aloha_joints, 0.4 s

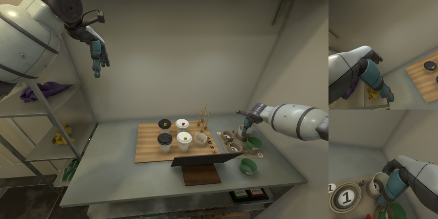R joints 83 65 -96 75 49 -53 78, 736 -668 91, -1 0 -100, 68 -73 0, 95, tips 22 0 154, 34 116 155, 9 116 155. L joints 90 39 -46 100 56 -103 43, 742 196 561, 0 0 -100, -100 0 0, 119, tips 22 14 152, 30 -130 154, 6 -130 154. Torso joints 551. Base. Camera 138 -10 747, 81 -10 -58, -12 -99 0
[1.576, 0.679, -0.811, 1.747, 0.976, -1.801, 0.749, 1.00, 0.022, 0.014, 0.152, 0.030, -0.130, 0.154, 0.006, -0.130, 0.154, 1.449, 1.140, -1.670, 1.302, 0.852, -0.919, 1.358, 0.80, 0.022, 0.000, 0.154, 0.034, 0.116, 0.155, 0.009, 0.116, 0.155, 0.551, 0.000, 0.000, 0.000]

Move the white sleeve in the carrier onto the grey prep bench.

[1.576, 0.679, -0.811, 1.746, 0.976, -1.801, 0.749, 1.00, 0.022, 0.014, 0.152, 0.030, -0.130, 0.154, 0.006, -0.130, 0.154, 1.432, 1.132, -1.668, 1.288, 0.842, -0.904, 1.368, 0.68, 0.022, 0.008, 0.153, 0.034, 0.109, 0.155, 0.009, 0.109, 0.155, 0.551, 0.000, 0.000, 0.000]
